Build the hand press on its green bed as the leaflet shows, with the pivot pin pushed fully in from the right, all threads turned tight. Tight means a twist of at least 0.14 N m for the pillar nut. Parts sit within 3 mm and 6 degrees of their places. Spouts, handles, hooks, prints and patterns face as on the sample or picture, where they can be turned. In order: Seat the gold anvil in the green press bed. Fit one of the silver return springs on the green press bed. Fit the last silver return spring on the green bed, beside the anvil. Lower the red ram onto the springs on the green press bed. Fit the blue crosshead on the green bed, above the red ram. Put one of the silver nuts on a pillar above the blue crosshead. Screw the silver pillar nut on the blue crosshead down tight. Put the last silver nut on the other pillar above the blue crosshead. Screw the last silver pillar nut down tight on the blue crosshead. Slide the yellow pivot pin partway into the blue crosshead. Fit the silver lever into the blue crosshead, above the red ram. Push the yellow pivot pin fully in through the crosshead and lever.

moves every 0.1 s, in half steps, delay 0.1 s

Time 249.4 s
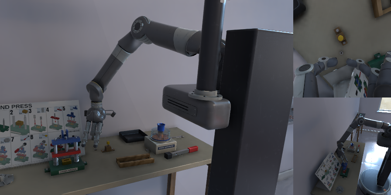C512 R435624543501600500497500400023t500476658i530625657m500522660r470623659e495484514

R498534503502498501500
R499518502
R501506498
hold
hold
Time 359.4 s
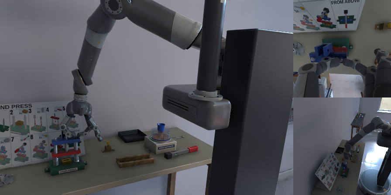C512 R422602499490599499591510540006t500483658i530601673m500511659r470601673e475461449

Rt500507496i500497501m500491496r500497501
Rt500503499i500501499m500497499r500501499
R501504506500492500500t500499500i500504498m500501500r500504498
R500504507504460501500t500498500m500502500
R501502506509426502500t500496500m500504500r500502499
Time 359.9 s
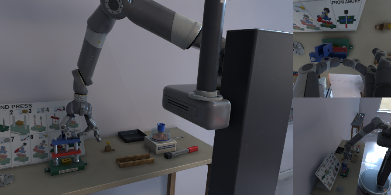C512 R422602499490599499589510546006t500482658i530600674m500512659r470600674e475460451

R500502503510410500500t500496500m500504500
R501502498508408499500
R500500500509410502500t500498500
R499500502509410502500i500501499m500502500r500502499
R500500500510410500500t500501500i500512493r500512493
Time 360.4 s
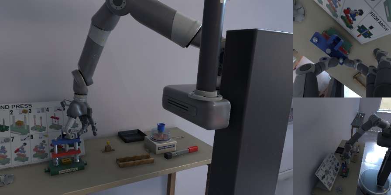C512 R422602499489599500533504594014t500478658i530601673m500516659r470601673e478457460

R498498499507416500500i500518489r500515491
R498498499504448501500t500502500i500518488r500515490
Ri500513491m500501501r500513491
R502500501i500507494r500510492
Ri500505496
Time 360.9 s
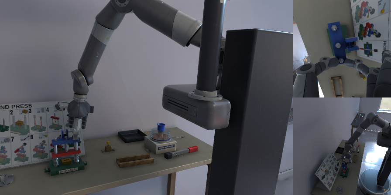C512 R422602499489599499475498597015t500479658i530620661m500517660r470618663e480455467

R500500500500494500500t500504500m500496500
R502500501503462500500t500505500m500495500
R502500501507428500500t500501500m500495500r500501499
R499500502510412500500t500499500m500495500
R499500502509416502500t500501499m500498498
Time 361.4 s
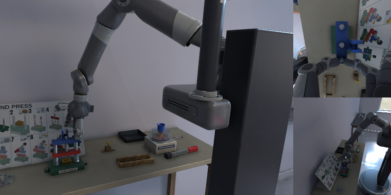C512 R422602499490599499449495586009t500482658i530625657m500514660r470624657e481455470

R500500500504450501500t500503498i500498502m500496497r500496503
R501500498500490500500i500496503r500494505
R501500498496536499500t500504499i500496504m500496499r500494505
R501500498493574500500i500496503r500495504
R500502500491588498500t500503499i500494505r500494505e483506455
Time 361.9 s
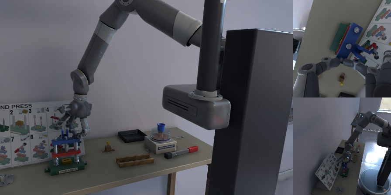C512 R422602500490599499427493568006t500482657i530621660m500512659r470620661e483455474

R500502500491590498500r500494505
R500502500491592498500i500494504r500495504
R500502500490592500500i500498501
R499502502492590501500t500504498i500498501m500496498r500498501
R499502502491590498500i500497502m500495498r500498501
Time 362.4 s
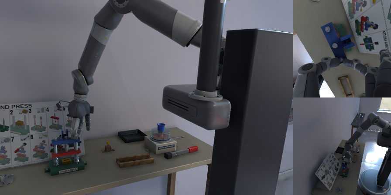C512 R422602499490599499504502600006t500482658i530613666m500512659r470613667e479456463

R499502502491590498500i500495503r500497502
R499502504491592498500t500505497i500494504m500494497r500497502
R500502503491592498500t500506497i500495503m500493497r500496503
R499502504493584500500t500507497i500496503m500492497r500496503
R499502504496552499500t500508496i500496503m500491496r500496502
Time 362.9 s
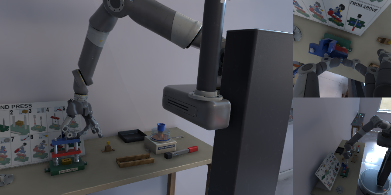C512 R423602499490599499579509561006t500482658i530608669m500511659r470609669e476460452

Ri500496503
Ri500496502m500490495r500498501
R501502506502500501500t500509495m500489494r500495502
Ri500498501m500488494r500494503
Rt500510495i500496502r500494503
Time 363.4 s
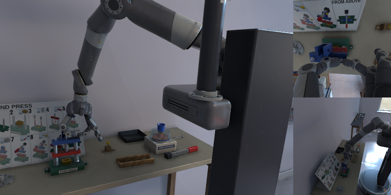C512 R422602499489599499591510541006t500482658i530602673m500511659r470604672e475461449

Rt500507496m500491495
Rt500503499i500499500m500497499r500501500
R501504506500494500500t500499500i500502499m500501500r500503498
R500504507504462501500t500497500m500502500
R500504507507426500500t500496500m500504500
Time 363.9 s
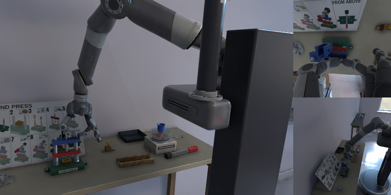C512 R422602499489599499588510546006t500482658i530601673m500512659r470600674e475460451

R500502503510410500500t500496500m500504500
R500500500510408500500r500501500
R501500498510410500500t500498500
R499498502509410502500
R499500502509410502500t500501500i500511493m500502500r500511494
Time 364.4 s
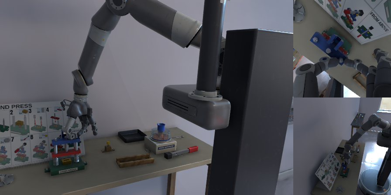C512 R422602499490599500531504595014t500478658i530602673m500516659r470602672e478457460

R499498502509418502500t500502500i500516489r500515490
R498498499506450499500i500516489r500516489
R501500498501484498500i500513491r500512490
Ri500508494r500509493
Ri500505496
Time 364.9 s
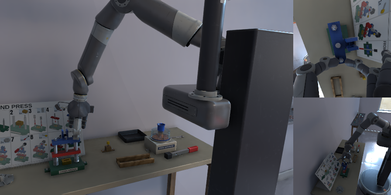C512 R422602499490599499474498597015t500479658i530621660m500518660r470620661e480456467

R500500500500494500500t500504500i500503497m500497500r500503497
R499500502504462501500t500505500m500496500
R499500502507428500500
R500498503509412502500t500499500m500496500r500501499
R500500503509416502500m500499500
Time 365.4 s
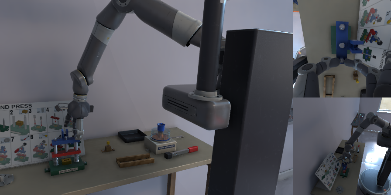C512 R422602499490599499448495585009t500482658i530624657m500515660r470624657e481455470

R499500502504448501500t500502498i500498502m500496498r500499502
R498500499500490500500i500495504r500496504
R501500498496538499500t500504499i500494505r500494505
R503500500493574500500i500493506r500493506
R501500498491588498500i500494504m500497499r500494505e484506458
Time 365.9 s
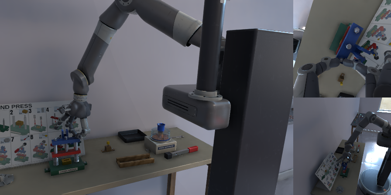C512 R422602500489599499426493567007t500482657i530621660m500512659r470622660e483455474

R500502500491590498500t500504499i500493505m500496499r500493505
R500502500490590500500t500504498i500493505m500495498
R499502502490590500500t500505498m500494498r500495503
R499502502491590498500i500495504m500493497r500495503
R499502502491588498500t500506497i500495503m500493497r500494504
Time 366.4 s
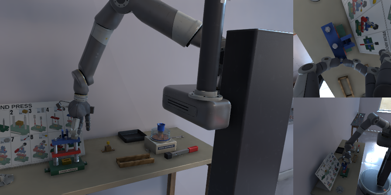C512 R422602499489599499503502600006t500482658i530612667m500512659r470612666e479456464

R500502503493588500500t500507496i500495503m500492496r500494504
R500502503493590500500
R500502503491590498500t500508496i500496502m500491496r500495503
R499502504491584498500i500495503m500490495r500495503
R501502506496550499500t500509495i500494503r500495503
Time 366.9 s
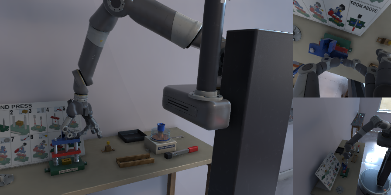C512 R422602499490599499578509562006t500483658i530606671m500512659r470605671e476460453

R501502506500516500500i500495503m500488494r500495502
R501502506500502500500t500510495i500495502r500496502
Ri500496502r500496502
Rt500507496m500491495
Rt500502499i500501500m500497499r500500499
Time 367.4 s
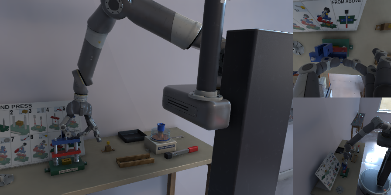C512 R422602499489599499590510541006t500483658i530598675m500512659r470598675e475461450

R501502506502492501500t500499500i500503499m500501500r500502499
R500502507504460501500t500497500m500502500
R501504506508426499500t500496500m500504500
R502502504510410500500t500496500
R501502498510408500500e509488534
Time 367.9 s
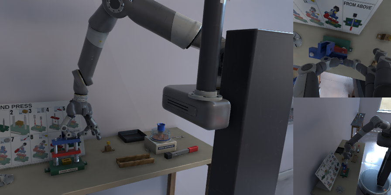C512 R422602500489599500575508566010t500480658i530600674m500513659r470600674e476460453

R500500500510408500500
R498500499509410502500t500499500
R499500502507412500500t500501500i500508495m500502500r500508495
R500498500507416500500i500515490r500516490
R500498500504448501500i500516490m500502501r500516490
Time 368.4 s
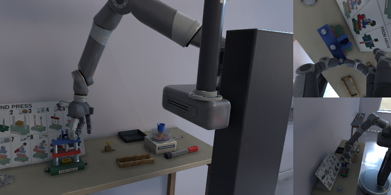C512 R422603500490599499497500600014t500478658i530601673m500516659r470600674e479456464

Rt500501500i500513491r500513491
R500500500500500500500i500510493r500510493
Ri500507494r500508494
R500500500500494500500t500504500i500506495m500496500r500506495
R502500501504462501500t500505500m500495500r500503497
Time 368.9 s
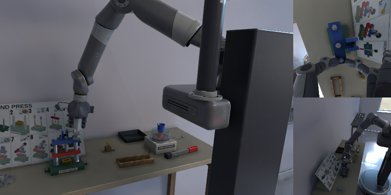C512 R422602500489599499474498596015t500479658i530622659m500518660r470622660e480456467

R502500501507428500500t500505500m500495500
R499500502510414500500t500499500m500495500
R499500502509418502500t500500499m500498499
R500500500504448501500t500502498i500500499m500495497r500501499
R500500500500490500500i500499501m500497497r500499500
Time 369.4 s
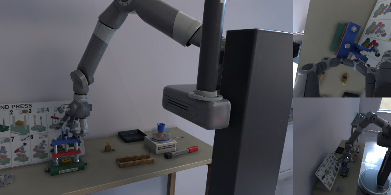C512 R422602500489599499423492563008t500481658i530622659m500513660r470621660e483455474

R500500500496538499500t500504499i500498501m500496498r500499501
R501500498493574500500i500499500
R501502498491588498500i500498501r500500499
R500502500491590498500t500504498i500493505m500495498r500499501e483508455
R500502500491590498500t500505498m500494498r500497502
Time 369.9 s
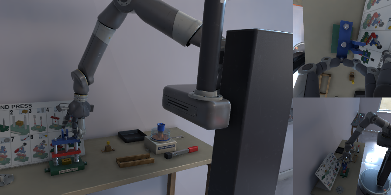C512 R422602500490599499453496588006t500482658i530618662m500512659r470618663e481455470

R500502500490592500500i500493505r500494504
R499502502490592500500t500506497i500493505m500493497r500497502
R499502502491590498500i500494504r500501500
R499502502491590498500t500507496i500494504m500492496r500504497
R498502503493590500500
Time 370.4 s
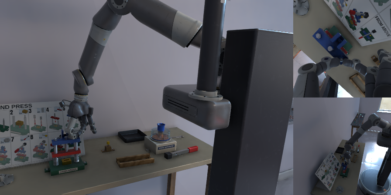C512 R423602499490599499536505593006t500482658i530609669m500511659r470610669e477457459

R499502504493590500500t500509495i500495502m500490495r500498501
R499502504493586500500i500496502r500495503
R499502504496554499500i500495502m500489495r500494504
Rt500510494i500495502m500488494r500493504
R500502507500502500500i500495503r500493504
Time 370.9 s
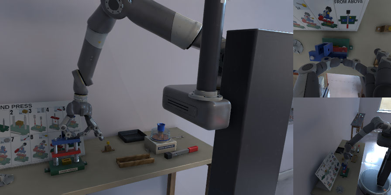C512 R422602499490599499590510543006t500483658i530602673m500511659r470609669e475461449

hold
Rt500508496i500498501m500490496r500497502
Rt500503499i500500499m500497499r500501499
R500502507500494500500t500499500i500502499m500501500r500503498
R500504507504462501500t500498500m500502500
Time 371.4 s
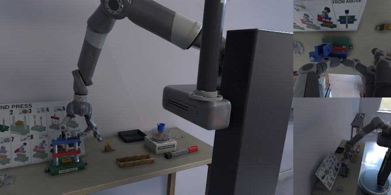C512 R422602499489599499590510543006t500483658i530597675m500511659r470603673e475461450

R501504506507426500500t500496500m500504500
R500502503508410499500t500496500m500504500
R500502500510408500500t500497500
R500502500509410502500t500498500
R500500500509410502500t500498500
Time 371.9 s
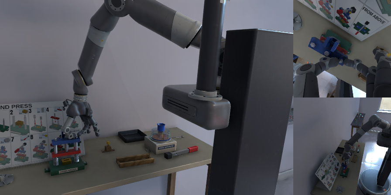C512 R422603500490599499547505588014t500478658i530599674m500515659r470605671e477458458

R499498502510410500500t500501500i500510494m500502500r500508495
R500498500510416500500i500516490r500513492e508494526
R498498499504450501500i500516490r500512492
R500500500500484500500i500513491m500501501r500510492
R500500500500498500500t500501500i500510493r500507494
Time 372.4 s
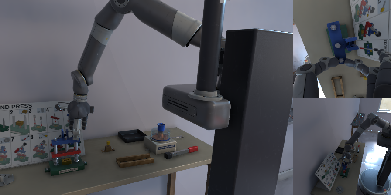C512 R422603499489599499474498597015t500479658i530614665m500517659r470617664e480456466

Ri500508494r500506495
hold
R502500501i500502498
Rr500501499
R502500501502480501500t500505500i500501499m500495500
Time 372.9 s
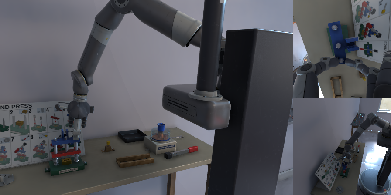C512 R422603499490599499474498596015t500479658i530624658m500518660r470624658e480456466

R500500500504444501500t500501500
R499498502507418500500m500495500
R499500502510410500500t500499500m500495500
R500500500507432500500t500499500m500495500
R501500498504470501500m500499500
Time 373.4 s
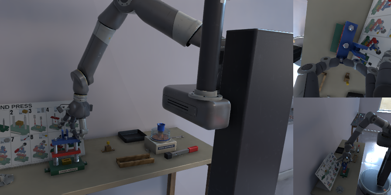C512 R422603500490599499427493568009t500481658i530622659m500513660r470625657e482455473

R501500498498514499500t500503499i500501499m500495497r500498502
R502500497493558500500t500503498i500499501r500495504
R501502498490582500500t500504499i500498502m500494497r500494505
R503502500490590500500i500498502
R501502498491592498500i500498502m500495498r500495504
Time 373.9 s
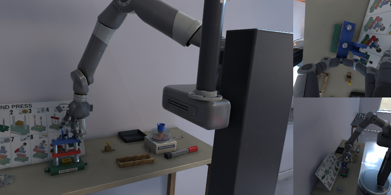C512 R422602500489599499444495583007t500481658i530621660m500511660r470620661e481455471

R501502498491592498500t500504498r500495504
R500502500491590498500i500498501r500495504
R500502500490590500500e483514455
R500502500492590501500t500505497i500497502m500494497r500496502
R500502500491590498500i500493505m500493497r500497502
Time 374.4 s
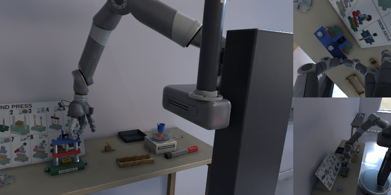C512 R422602499490599499528504596007t500481658i530618663m500511660r470614665e478457460

R499502502491592498500t500506497i500492506m500492497r500496502
R498502503491592498500i500492505m500492496r500495503
R498500503493570500500t500507496i500494504m500491496r500494504
R499502504497532500500i500495503r500494503
R499502504t500508496i500494503m500489495r500495503
